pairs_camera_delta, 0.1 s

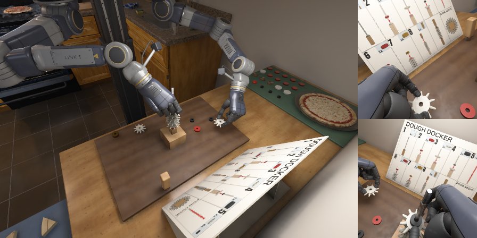R -22 -35 567, 29 44 85, 66 56 -51, 14, tips 17 25 106, 18 65 108, 7 44 67, -10 41 60, -21 41 54. L 182 10 684, -42 69 59, -21 -71 67, 18, tips 15 -22 125, 15 -65 126, 7 -45 63, -10 -42 56, -22 -42 51. Base. Camera 584, 2 -69 -72

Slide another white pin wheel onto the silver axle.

R: position x=-14 y=+6 z=-11 rotation rx=+0.1 ry=+0.0 rz=+0.0 grip=+5 thumb thumb_x=+0 thumb_y=-2 thumb_z=+1 index index_x=-1 index_y=+6 index_z=+0 middle middle_x=+0 middle_y=+0 middle_z=+5 ring ring_x=+0 ring_y=-1 ring_z=+4 little little_x=+0 little_y=-1 little_z=+4 | L: position x=+0 y=+0 z=+0 grip=-15 thumb thumb_x=+1 thumb_y=-14 thumb_z=-3 index index_x=+2 index_y=+13 index_z=-4 middle middle_x=+0 middle_y=+1 middle_z=+0 ring ring_x=+0 ring_y=+0 ring_z=+0 little little_x=+0 little_y=+0 little_z=+0 | base forward=+0 left=+0 turn_left=+0.0
